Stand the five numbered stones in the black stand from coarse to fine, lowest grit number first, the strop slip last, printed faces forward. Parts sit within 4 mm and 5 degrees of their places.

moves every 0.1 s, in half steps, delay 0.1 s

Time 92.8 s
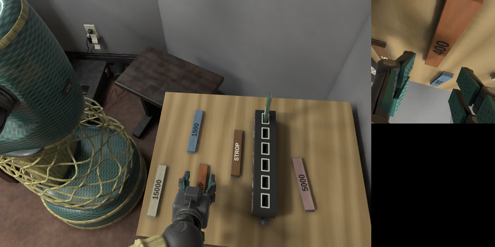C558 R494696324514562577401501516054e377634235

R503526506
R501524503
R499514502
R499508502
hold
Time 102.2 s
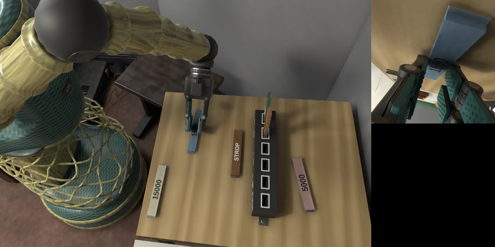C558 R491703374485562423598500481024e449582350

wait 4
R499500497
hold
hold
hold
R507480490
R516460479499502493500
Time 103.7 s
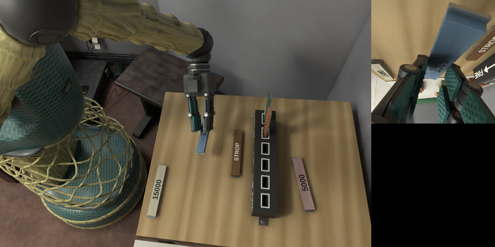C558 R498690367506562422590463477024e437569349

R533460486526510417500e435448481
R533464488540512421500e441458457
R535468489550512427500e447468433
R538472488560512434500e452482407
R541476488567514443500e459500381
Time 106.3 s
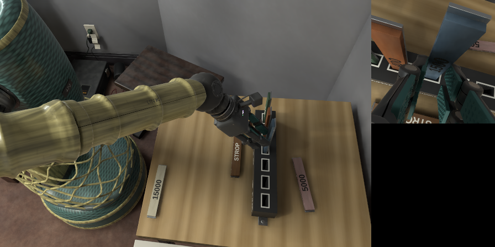C558 R535684351560580493488501401024e418578289

R499526502e513514498
R499518502e508510498
hold
hold
R500500500500500500500
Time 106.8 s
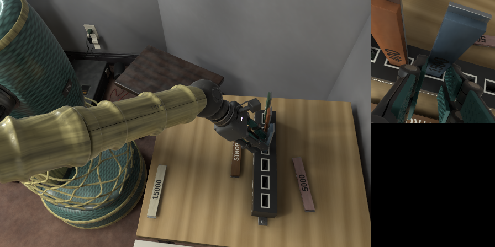C558 R534689351560580493488501401024e420581288

hold
R500500500500500500512
hold
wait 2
R497498501
R484486496
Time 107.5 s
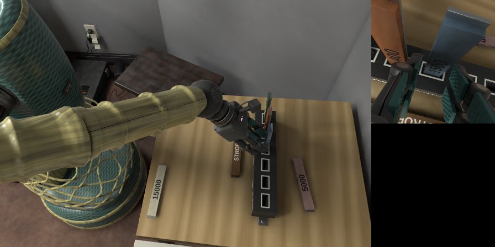C558 R534689351560580493488501401036e420581288

R467472489498500499500
R456456476487494500500
R458446464473486499500
R476444451459478501500e451456510
R500446441448474504500e468458526
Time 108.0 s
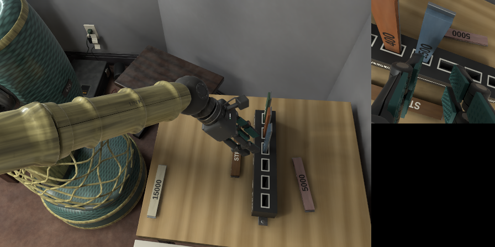C558 R526680346561578488493491401036e410574287

R525458436440472511500e495458552
R544468439433470519518e521464570
R556480446430470529500e544476583
R563492450431470536500e560490587
R566502456435470545500e571508583
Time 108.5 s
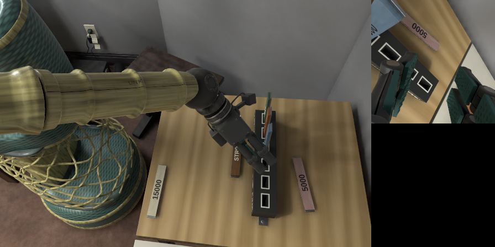C558 R533670330558573463524441423055e411565300

R567508463440472552500e578524575
R567516472449472557500e584540563
R566524478458472562500e588554552
R566536487467470566500e593570543
R563548497475470568500e593584538
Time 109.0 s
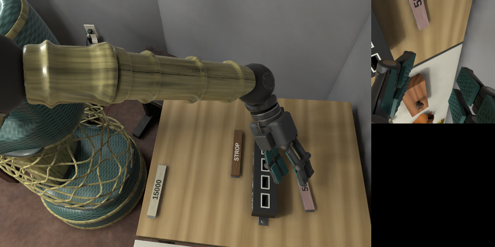C558 R551673320536572440572438469054e432573317

R555560511485470567500e589592536
R545568526493470564500e582594537
R529568536497474553500e566584533
R515562540500480538500
R505544532502488522500
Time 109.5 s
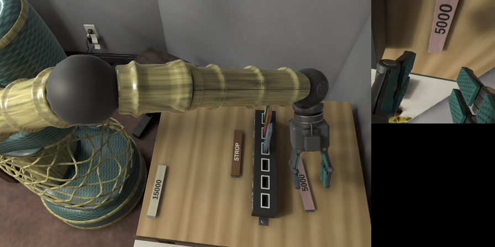C558 R564690324507577437599490499054e454597327

R500528521501494507500
R498514512
R499504506500500500500
hold
hold
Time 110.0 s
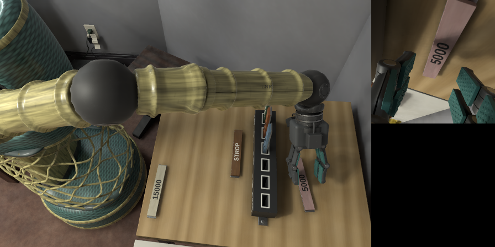C558 R565697330503578438600500505054e459603330

R500512496
R502524492
R502528492
R500522496
R498514499
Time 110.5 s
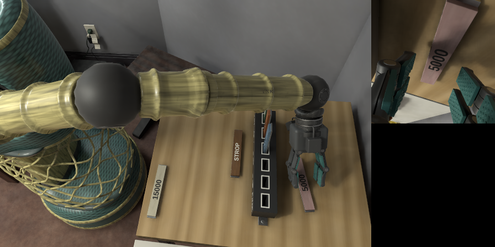C558 R565701329503578438600500505054e460605330

R500508500500498500500
R500504500
hold
R499500502500500500460
R499500502500500500460
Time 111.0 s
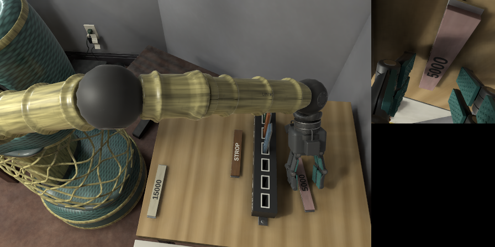C558 R565703328503578438600500506054e460606330

R500500500500500500460
R500498500500500500467
hold
hold
hold
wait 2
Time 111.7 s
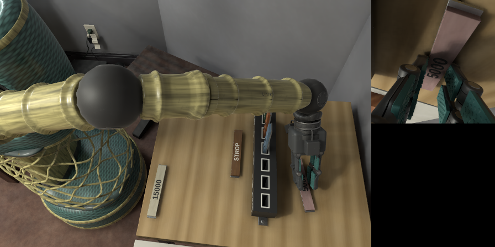C558 R565703328503578438600500506024e460606330

R498484483e493494483
R498466465498502495500e485482474
R495450450497512476500
R492440446494522456500
R488434450494526438500e446424478
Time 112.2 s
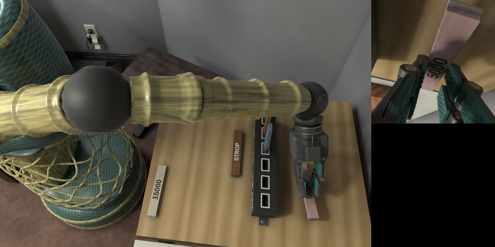C558 R565696320509576436599488499024e456601326

R484436458500528428500e439420479
R478444465511526424500e434420476
R476448478517524425500e433428473
R469454490526522430500e432438466
R467460498535520435500e431448459
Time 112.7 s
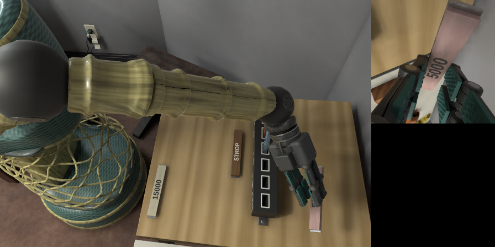C558 R559680311541564435567430474024e440580319

R464466508543518437500e429460442
R460470520552518437500e428474423
R457478529561518444500e428492405
R456484536569518451500e431514391
R457492543574518460500e436534382
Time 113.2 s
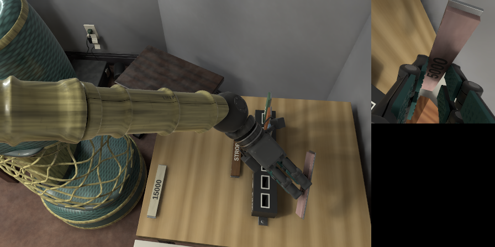C558 R548672316567560455516430430024e420571302

R456496549577516466500
R456502558577516475500
R454510566576518484500
R461518565558514493500
R472524557531506496500
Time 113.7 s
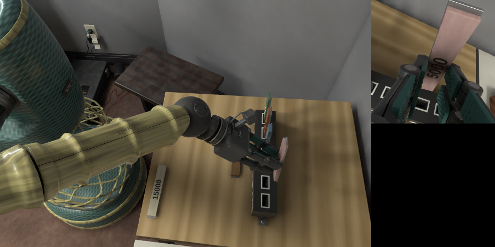C558 R536672331577562486489490401024e406583274

R486520543513502498500
R496516525
R499508511502500501500
R499502502
hold
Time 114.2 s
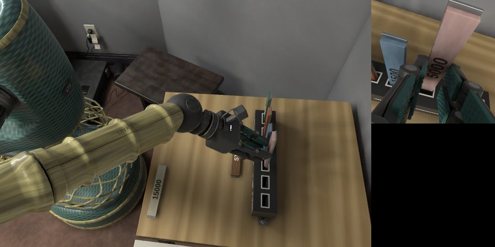C558 R533676339577563491488500401024e408588271

hold
R502502501
R501506503
R499512502498498499500
R499518502
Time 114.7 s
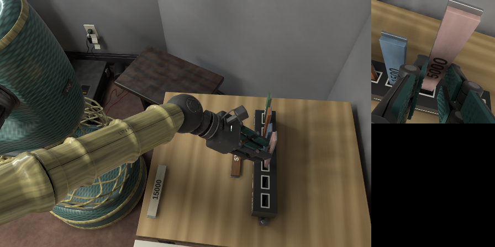C558 R533677339577563491488500401024e408588271

R500526500500500500500
R500532500
R500534500
R499534502
R499526502
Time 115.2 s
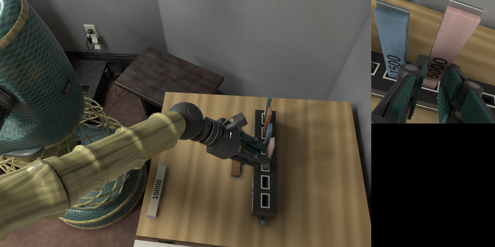C558 R533685339577563491488500401024e411592270

R499516502
R498508499
hold
hold
hold
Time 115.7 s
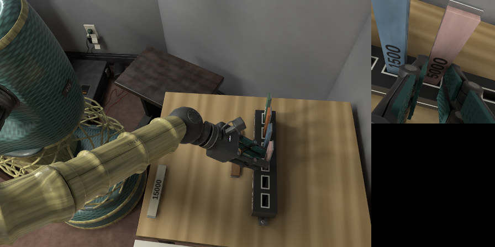C558 R533689339578562491488500401024e413595269

R499500502499500502512
hold
hold
R502500501
R497500501
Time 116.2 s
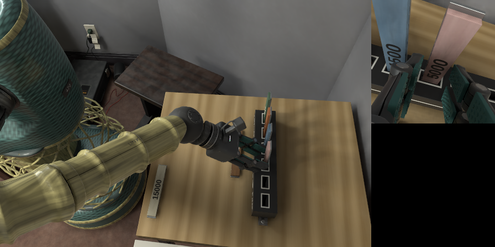C558 R533689339577563491488500401036e413594270

R477496501
R454492501496500500500
R432492496476496503500
R418492492452494506500
R416492492431492515500e499412579
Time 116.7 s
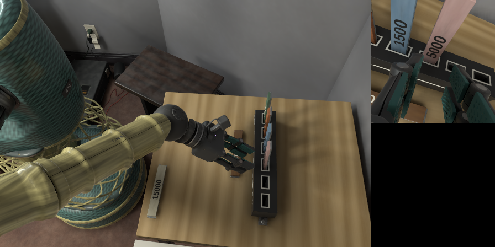C558 R522688338577562485491487401036e409591269

R422494490421490526500e515396617
R427498488418490535500e520392645
R431498488420490544518e523404657
R434498488425492555500e519420655
R435498486432494564500e518438645
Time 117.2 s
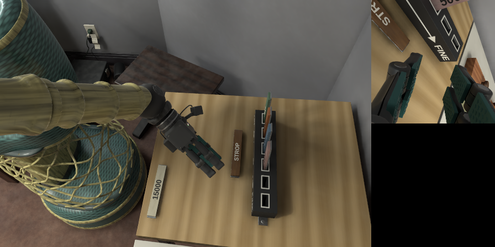C558 R501687335563559449515426434048e411566299

R436502488441494573500e516458622
R436504488450494577500e517476595
R436506488460492583500e516490563
R434510488469492588500e518502534
R430516487482492590500e520512504
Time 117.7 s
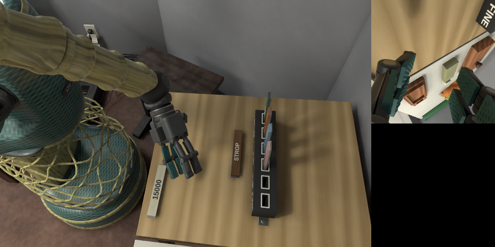C558 R485688332530559425566430472054e415556327

R430520487491492588500e523520483
R434526488499492574500e522524471
R442532490505494559500e521528468
R461528493506496540500e519522476
R478520495504498522500e515516485
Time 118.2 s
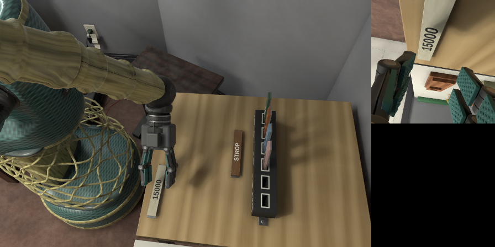C558 R466695328491562422598494484054e420561323

Re508510493
hold
R499500502
hold
hold
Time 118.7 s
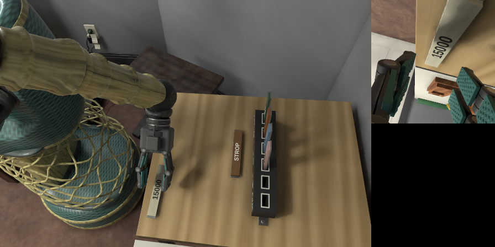C558 R464697327488562423599500484054e422563321

hold
R500512496499500502500
R500524491
R500528491
R498522495
R496514498
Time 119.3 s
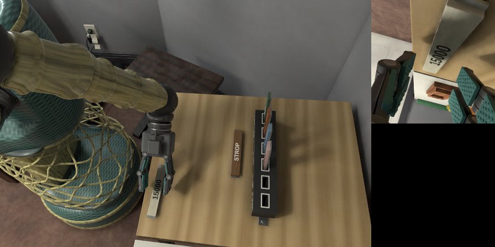C558 R464701326487562423599501484054e425565321

R500508500
hold
hold
R499500502500500500460
R499500502500500500460
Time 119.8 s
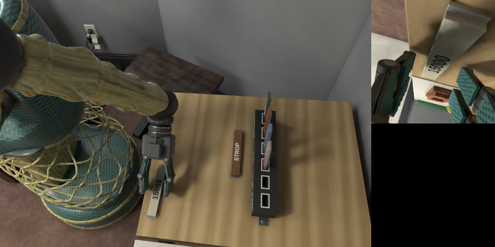C558 R464703326487562423599501484054e427566322

R500500500500500500460
R500498500500500500460
Re501502494
hold
hold
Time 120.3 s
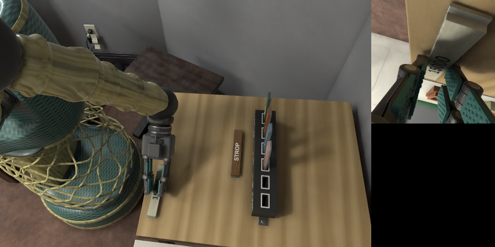C558 R464703326487562423599501484024e427567321

hold
R512482502
R528462503498502495500
R542446506495504475500e468472513
R553440508493506453500e461464522
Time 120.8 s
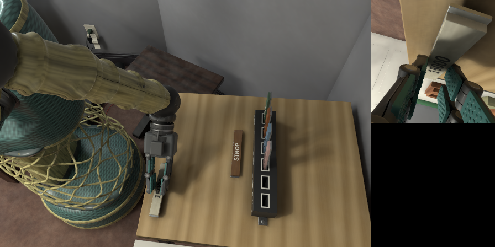C558 R467699326488562423599499484024e425565322

R557442508496508435500e455458528
R556446510499508425500e455460526
R553454510508508421500e452466509
R553460510517508421500e454474489
R552464509530508423500e454482464
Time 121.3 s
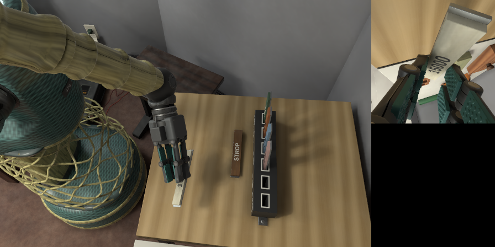C558 R482685328518560422579444476024e413555327

R552470509539508428500e455494440
R554474509547510432500e458508414
R556478510555510439500e461524395
R557482508562512447500e461538377
R560486507568514457500e466554368
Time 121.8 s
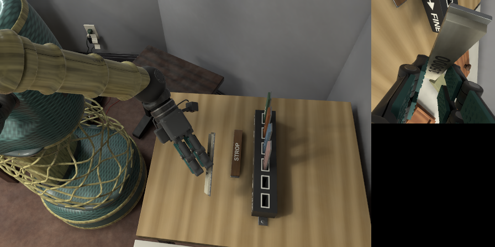C558 R497676331551563441528423443024e402555309

R563490504572516466500e473568368
R570494501576518477500e480578376
R575500495576520486500e493582394
R581506489569522494500e507580415
R577512482553518499500
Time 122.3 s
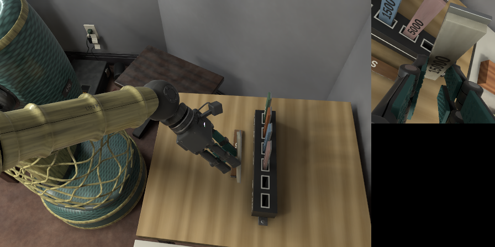C558 R515673331563574477497472404024e396572278

R568516479533510502500
R551512482517504502500
R532508487
R514504494
hold
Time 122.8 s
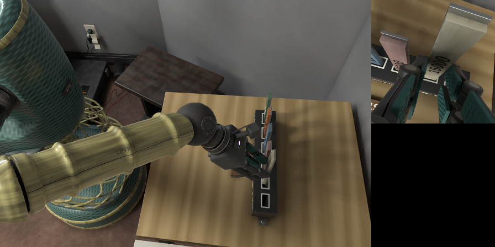C558 R531676326561579493488500401024e402583271

hold
hold
hold
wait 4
R499502502499502497500
R498506504
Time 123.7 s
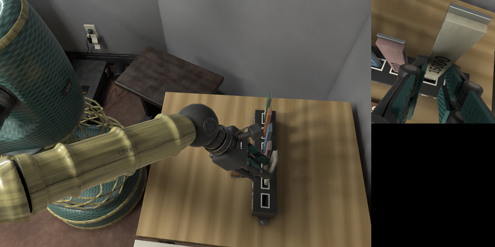C558 R531676326561579493488500401024e402583271

R498512504
R499518502e507512495
R500526500
R501532498
R502534501
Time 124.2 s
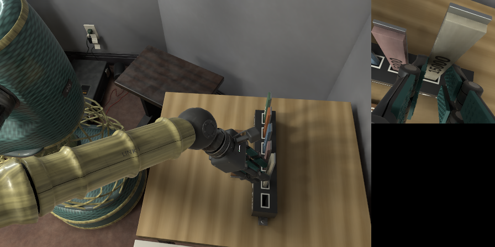C558 R531682326562578492487500401024e404585271

R499532502
R497526501
R500518500
hold
R499500502
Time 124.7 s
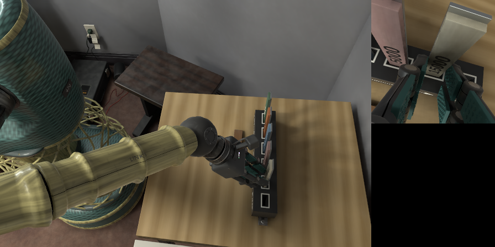C558 R531689326562578492487500401024e407587271

hold
hold
R500500500500500500512
hold
hold
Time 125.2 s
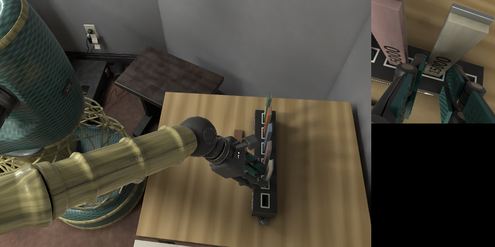C558 R531689326562578492487500401036e407588271

hold
R496496503
R486486506
R472472510497498501500
R461462518479492500500e478464516
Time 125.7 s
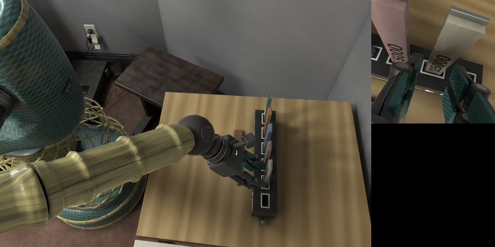C558 R529687327562578492488500401036e406587271

R457460525459484501500
R464468533441478505500
R473478538430474512500
R482490538427474522500e547426641
R487500536429478530500e555442647
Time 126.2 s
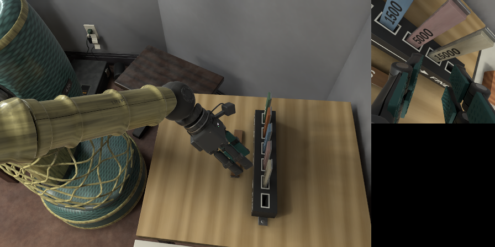C558 R520679335561572468508454411036e406571288

R493508535433480541500e562460651
R497512535435480549500e565478646
R501516537442480558500e566500626
R503520533449482566500e566518606
R505524530460484571500e569532580
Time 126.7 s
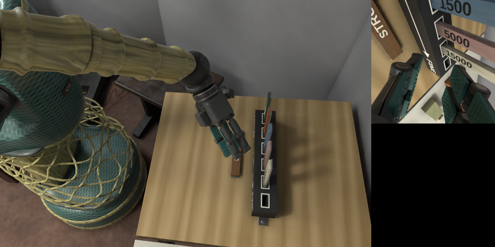C558 R518682344540567437551427455036e422562324

R506528531469484574500e568544559
R507532529479482577500e570556539
R509534530487482579500e568566525
R511536526494484571500e565566514
R510538524500486559500e555562507
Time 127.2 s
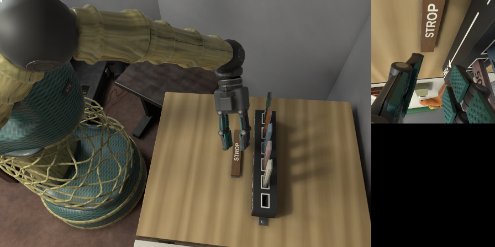C558 R520690352503567426594474480036e440574338

R509530516503490540500
R506522510504494522500
R502512505
R501504503499500502500
hold
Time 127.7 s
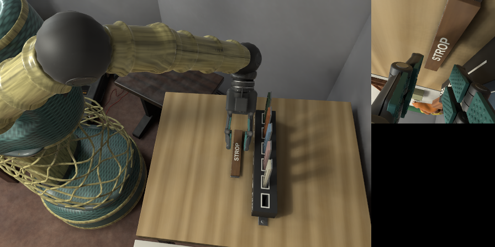C558 R522697355490568427599500486036e450585340

hold
hold
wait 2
R499498497
hold
hold
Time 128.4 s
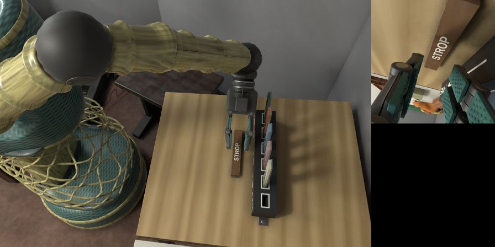C558 R522697355490567427599500486036e450585340

hold
R499512497
R499524493
R499528493
R499524497
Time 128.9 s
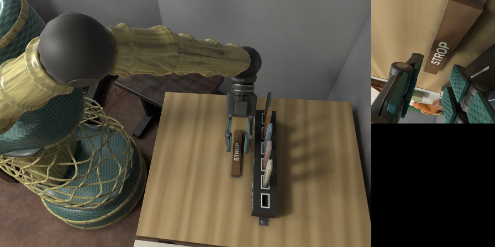C558 R522700354490567427599500486036e451587340

R498516499e506512492
R500510500e505508491
hold
R499500502
R499500502500500500464
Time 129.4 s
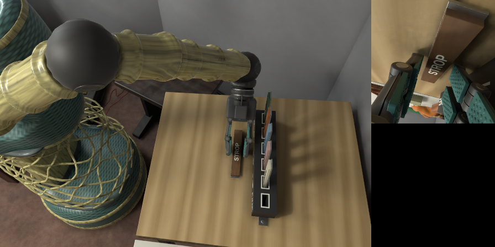C558 R522703354490568427599500486036e452589339

hold
hold
hold
hold
hold
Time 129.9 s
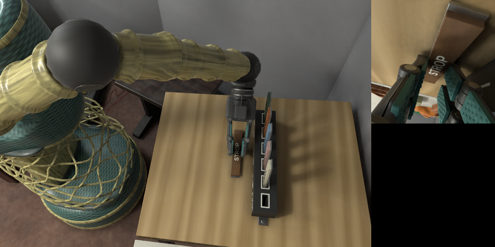C558 R522703354489568427599500486024e452589339

R491482484
R484466466499502493500
R480452453496506469500e451444474
R482450449493512442500e437428482
R483450450496516423500e428422486
